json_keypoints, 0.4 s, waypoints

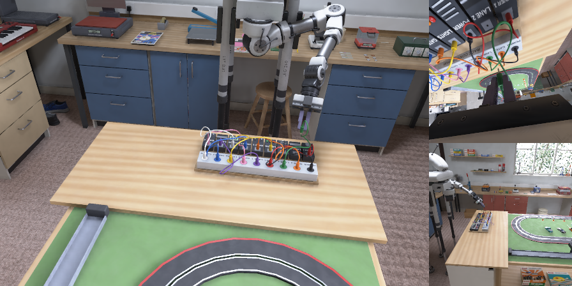R 621 215 183, 70 -12 -71, 18 98 1, 12. Base. Camera 1761 23 890, -80 -11 -58, -15 99 2
{"arm": {"points": [537.5, 229.3, 267.8, 618.2, 199.1, 182.9, 624.0, 230.3, 183.2]}, "base": [0.0, 0.0, 0.000]}

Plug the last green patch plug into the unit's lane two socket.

{"arm": {"points": [514.7, 186.2, 228.9, 598.7, 182.2, 142.7, 597.4, 202.1, 142.8]}, "base": [-0.1, -0.2, 0.000]}
